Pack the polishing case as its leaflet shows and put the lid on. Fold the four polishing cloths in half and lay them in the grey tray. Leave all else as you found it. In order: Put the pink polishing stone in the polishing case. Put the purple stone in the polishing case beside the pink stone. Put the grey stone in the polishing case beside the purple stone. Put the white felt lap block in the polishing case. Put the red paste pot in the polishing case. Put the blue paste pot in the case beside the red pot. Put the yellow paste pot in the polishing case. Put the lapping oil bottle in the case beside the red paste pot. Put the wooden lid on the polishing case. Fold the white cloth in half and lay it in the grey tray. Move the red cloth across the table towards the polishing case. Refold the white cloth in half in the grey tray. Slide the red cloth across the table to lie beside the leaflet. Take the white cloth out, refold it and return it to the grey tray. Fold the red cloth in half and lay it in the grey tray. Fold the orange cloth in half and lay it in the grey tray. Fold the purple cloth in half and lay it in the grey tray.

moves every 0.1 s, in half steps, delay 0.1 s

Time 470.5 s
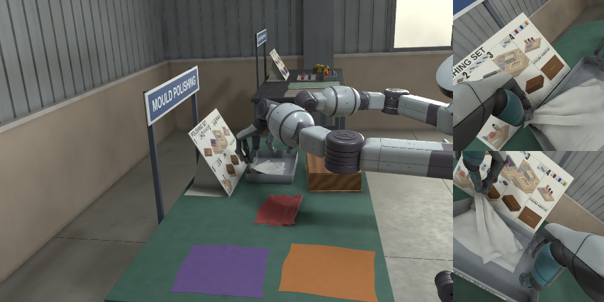C518 R552667747500600500402500522048t521524653i530592654m506592654e690622767 L513658695500600500584500446000t519448653i528438655m506438654e583615577

R490508486501500508500
R487510481502500511500
R485510482504500512500
R485512482504500512500
R487514481504500512500
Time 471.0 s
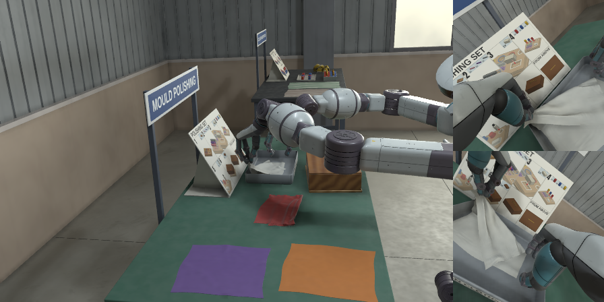C518 R550669744494600501403494522048t521524653i530592654m506592654e691624767 L513658695500600500584500446000t519448653i528438655m506438654e583615577

R485512480502500511500
R485514482502500511500
R489522488501500508500
R494530491501500506500
R498524496
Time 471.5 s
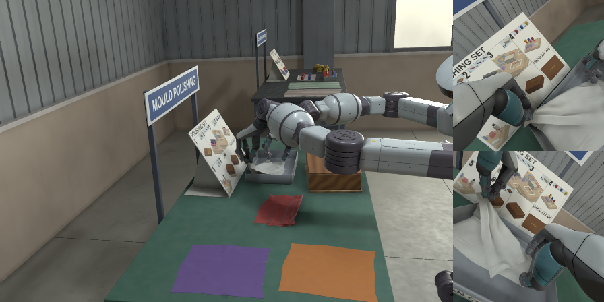C518 R546673740485599504404484522048t521524653i530592654m506592654e690626767 L513658695500600500584500446000t519448653i528438655m506438654e583615577

R498516499
R500506500
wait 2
Rt501499500
hold
R500504500
R500506500t501499501
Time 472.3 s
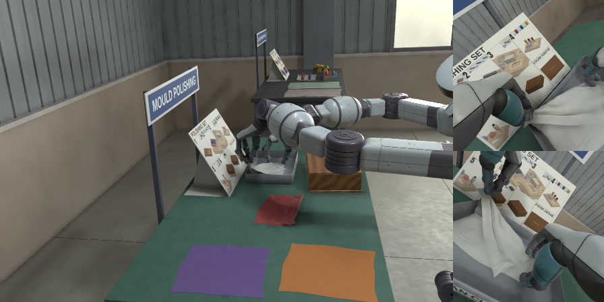C518 R546676739484599504404483522047t521525653i530592654m506592654e690628766 L514658695500600500584500446000t519448653i528438655m506438654e583615577

hold
Rt501498501
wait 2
R500504500t501497500
hold
R499504502
R501504506
R503504510
R502504514
R503504517t499497500
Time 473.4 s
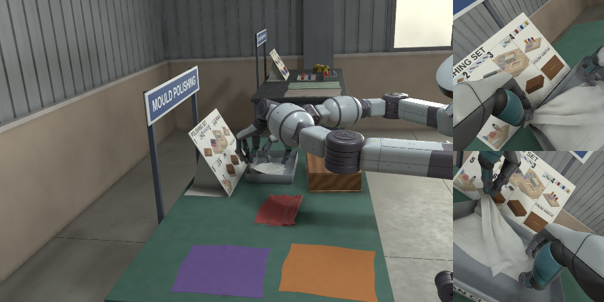C518 R546676740484599504404484522048t523524653i530592654m506592654e691628767 L513658695500600500584500446000t519448653i528438655m506438654e583615577

R505504518
R506504519
R506504519t498498500
R505504521
R503504519t497499500
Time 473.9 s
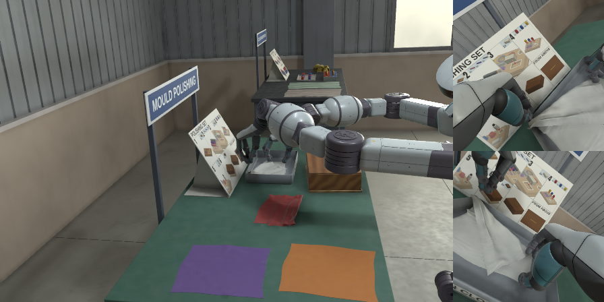C518 R547676744484599504404484522049t523523653i530592654m506592654e693628767 L514658695500600500584500446000t518447653i528437655m506440653e583615577

R505504518t498500500
R505504518t499505500i500497500m500499500 Lt503501501i502499500m500497501
R503504517t500509499i500494499m500497500
R502504514t500510499i500493499 Lt503500500
R501502508t499506500i500496500m500497500 Lt502495498i500504498m500501499
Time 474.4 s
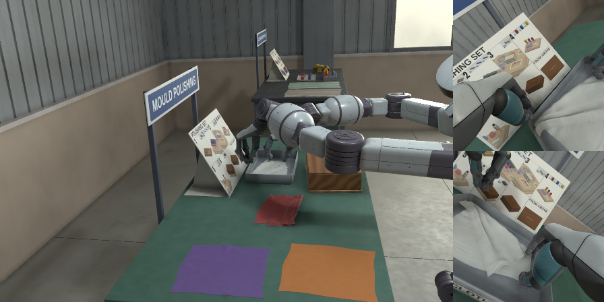C518 R548676748484599504404484522043t523527653i530589654m506591654e695628767 L514658695500600500584500446000t520449653i529435655m506437654e583615577

Rt499493501i500505501m500502500 Lm500501499
Rt498489501m500503500 Lt502495498i500505498
Rt499488501 Lt502499499i500502499
Rt499491500i500502500
Rt499493500 Lt501498499
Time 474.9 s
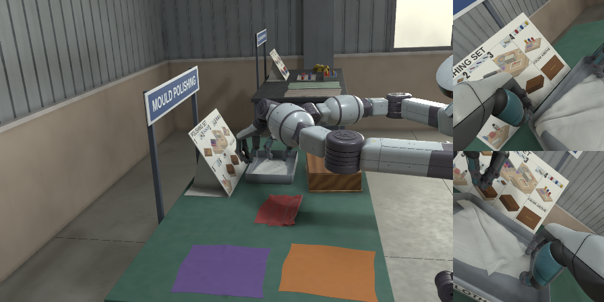C518 R548676749484599504404483522046t521525653i530591655m506591654e695628768 L514658695500600500584500446000t520448652i530435655m506437654e583615577

hold
Ri500501500m500501501
R500502500500498500500t500496501m500501500 L506502502500498500500t501503501i500497501m500496501
R500498500 L516504501500492500500t501516502i500485502m500490501
R500494500500498497500t500497501 L528506502500486500500t501527501i501476501m500477501
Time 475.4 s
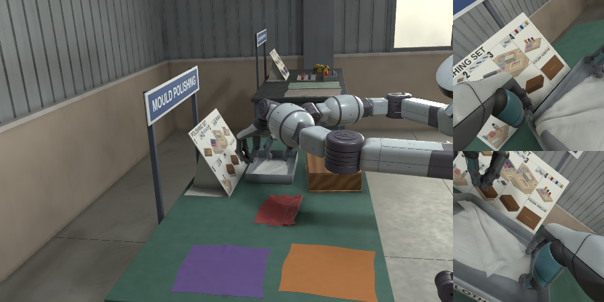C518 R548676749484599504404484521052t521521653i530593655m506593654e695628768 L514658695500600500585500447000t520450653i530433655m506435654e583615577

R500490500499498494500 L534506504500484500500t500526500i500476499m500475500e498490499
R500488497499496494500t501506499i500497500m500499500 L537506504500482500500t500516499m500481500e499488502
R498490496499496494500t501513498i500494499m500497499 L538504502498480499500e502488501
R497494498499498494500t500502499i500501500m500500501 L541506504498480499500t501501500e503490502
R497498498499498494500t500499500i500503500 L543510505500482500500
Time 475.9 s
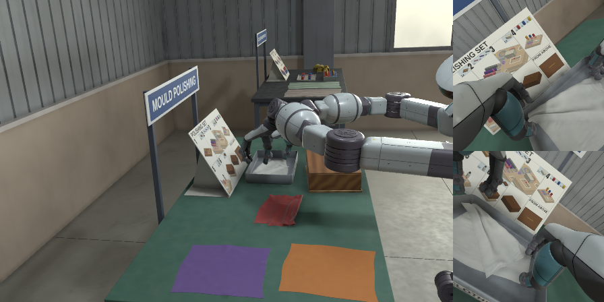C518 R548674748488599502403488519043t522527653i530589654m506591654e694627767 L523660696500600500592500461051t521478653i530406655m506407655e583614576

R500502497499496494500m500502501 L543518505500482500500
R500502497499496494500 L545524505498482499500
R500500497499498494500 L546528508497484500500
R498500499499498494500 L548530509499484502500
R500502497499498494500 L543534508500484500500
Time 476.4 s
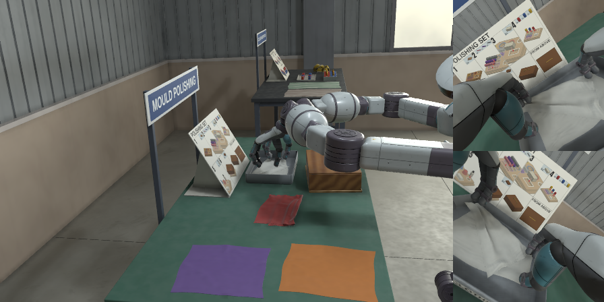C518 R548674747493600501402493517049t521523653i530593654m506593655e691626767 L534665698499600500597501475051t521478653i530406655m506406655e583614577

R498502496499498494500 L541534507500486500500e502510514
R498504496499498494500 L531540505500490500500e502510511
R497508498499498494500 L520542502500494500500
R498508499499498494500 L510536500498496499500
R500508500 L504526501
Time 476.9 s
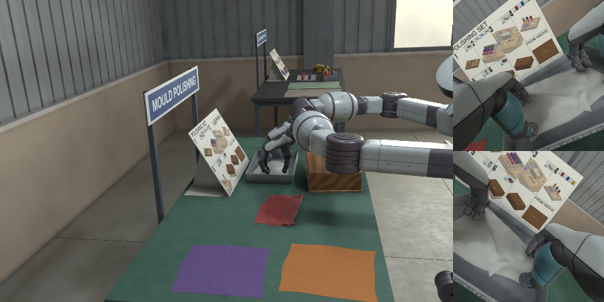C518 R548675747497600500401497515049t521523653i530593654m506593655e688626766 L542674699499600501599501485051t521478653i530406655m506406655e584617579

R500504500
L500504500
hold
hold
hold
Rt500501500m500498499
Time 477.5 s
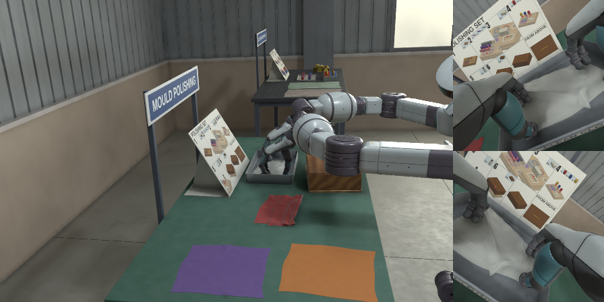C518 R548676747499600500401499515049t521523653i530593654m506593655e688627766 L542677699499600500599501485051t521478653i530406655m506406655e584619580

R504506501t500502500 L500502500
R507512500t500506500i500497500m500497500 L502506501
R507514500t500501500i500499500m500500501 L502510501
R503510500t500499500m500501500 L500510500
R500510500m500501500 L500508500
Rt500498501
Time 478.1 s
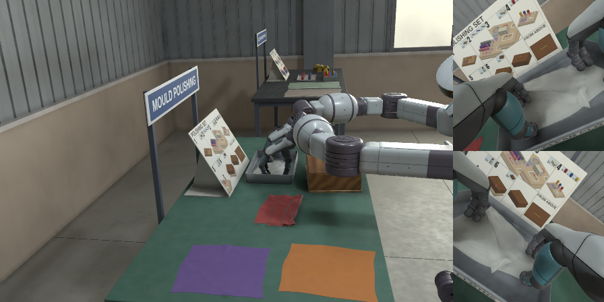C518 R549677747498600500401498515045t521526653i530592654m506591655e689627766 L542677699499600500599501485051t521478653i530406655m506406655e584620580

Rt500498501i500499500
R500508500t500497501
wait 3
Rt500502500i500498500m500497500 Lt500497500i500503500m500503500
Rt500505500i500496500m500495500 Lt500495500i500505500m500505500
Ri500496500m500495500 Li500505500m500505500
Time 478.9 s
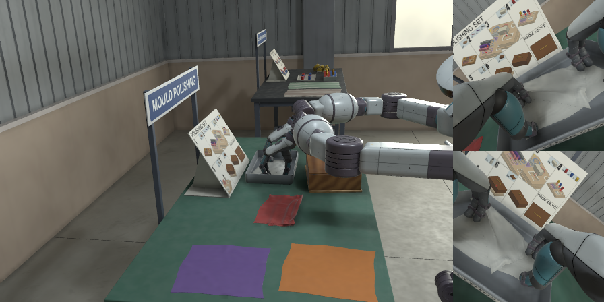C518 R549677746499600500401499515044t521526653i530590654m506590655e689627766 L542677699499600500599501485049t521477653i530408655m506408655e584620580

Rt500505500i500496500m500495500 Lt500495500i500505500m500505500
Rt500505500i500496500m500495500 Lt500496500i500505500m500505500
Rt500505500i500496500m500495500 Lt500496500i500505500m500505500
Rt500505500i500496500m500495500 Lt500496500i500505500m500505500
R498510503t500505500i500496500m500495500 Lt500496500i500505500m500505500
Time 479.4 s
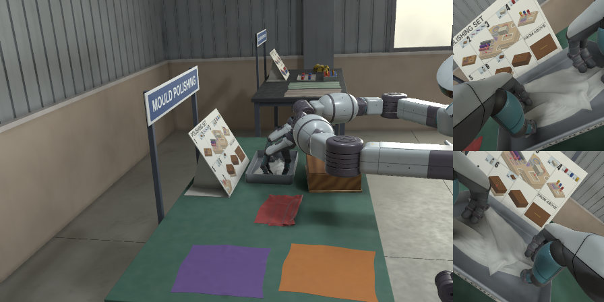C518 R549677746499600500401499515030t521532654i530584654m506582655e689627766 L543677699499600500599501485036t521472653i530416655m506416655e584620580

Rt500505500i500496500m500495500 Lt500495500i500505500m500505500
Rt500506500i500496500m500495500 Lt500495500i500506500m500505500
R499508502t500506500i500496500m500494500 L497510500t500495500i500506500m500505500
Rt500506500i500496500m500494500 Lt500495500i500506500m500505500
Rt500506499i500495500m500494499 L497508500t500495500i500506500m500505500
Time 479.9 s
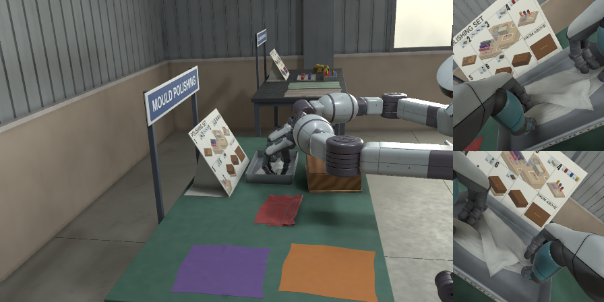C518 R549677746499600500401499515016t521539654i530578654m506573655e689627766 L542677699499600500599501485022t521467653i530424655m506424655e584620580

R497510500t500506499i500495500m500494499 Lt500494500i500506500m500505500
Rt500506500i500495500m500495500 Lt500494500i500506500m500505500
R499510502501500498500i500495500m500496500 Lt500494500i500506500m500505500
Rt500505500i500495500m500495500 Lt500494500i500507500m500506500
R499510502t500506500i500495500m500495500 Lt500494500i500507499m500506500
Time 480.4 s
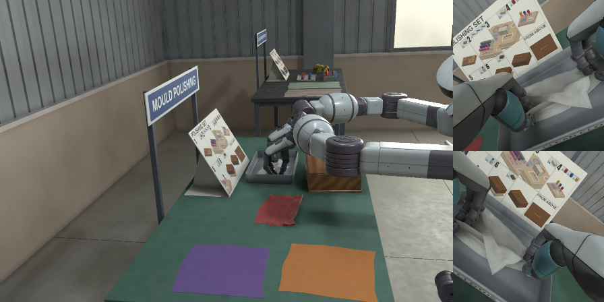C518 R549677746499600500401499515002t521546654i530570655m505566655e689627766 L542677699499600500599501485006t521459654i530433655m506432655e584620580

Rt500507499i500495500m500495500 Lt500494500m500506500
Rt500502499i500494500 Lt500493500
R498510503i500493499 Lt500494499
Rt500511497i500494498m501496498 Lt501489496i499507497m500503498
Rt501521494i499490496m501494497 Lt502480493i499513495m501507497
